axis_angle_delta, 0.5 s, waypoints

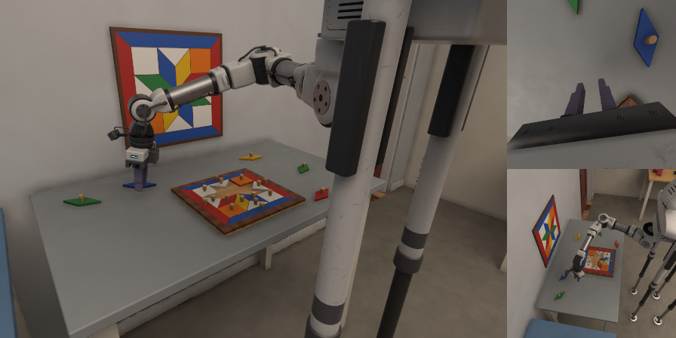R 727 235 66, 7 10 -99, 78 -63 -1, 26. Base. Camera -80 493 449, 70 -60 -38, -64 -77 3

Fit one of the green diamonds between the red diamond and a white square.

position: 10.7 13.5 -0.7; rotation: 0.62 -0.60 -0.51 5.7
